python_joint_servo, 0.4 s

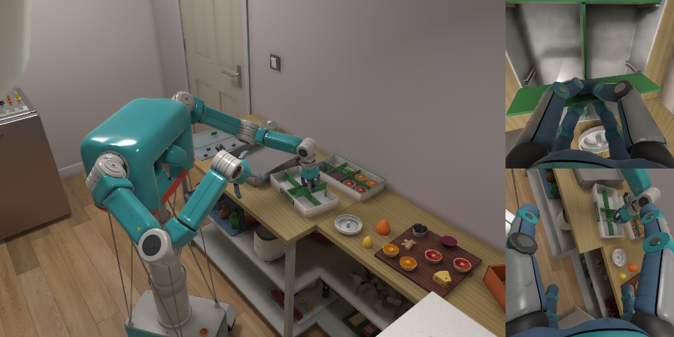R joints 58 44 -22 106 104 -85 67, 426 -95 410, -5 77 -64, 100 3 -4, 126, tips 0 -73 123, 72 0 123, 0 72 123, -72 0 123. L joints 50 32 -31 58 -138 88 108, 593 344 81, 12 10 -99, 1 99 10, 1, tips 0 7 122, 7 0 122, 0 -8 122, -7 0 122. Torso joints 526. Base. Camera 804 -1185 1172, -25 80 -54, 96 28 -3
right.servo_j([1.021, 0.763, -0.389, 1.855, 1.824, -1.476, 1.171])
right.gripper.move(0.126)
right.move_thumb(0.000, -0.073, 0.123)
right.move_index(0.072, 0.000, 0.123)
right.move_middle(0.000, 0.072, 0.123)
right.move_ring(-0.072, 0.000, 0.123)
left.servo_j([0.868, 0.558, -0.545, 1.012, -2.416, 1.536, 1.880])
left.gripper.move(0.001)
left.move_thumb(0.000, 0.007, 0.122)
left.move_index(0.007, 0.000, 0.122)
left.move_middle(0.000, -0.008, 0.122)
left.move_ring(-0.007, 0.000, 0.122)
torso.move(0.526)
base.move(0.000, 0.000, 0.000)

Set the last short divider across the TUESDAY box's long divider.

left.servo_j([0.834, 0.564, -0.574, 1.088, -2.477, 1.512, 1.940])
left.gripper.move(0.000)
left.move_thumb(0.000, -0.013, 0.107)
left.move_index(-0.025, 0.000, 0.093)
left.move_middle(0.000, 0.023, 0.096)
left.move_ring(0.024, 0.000, 0.095)
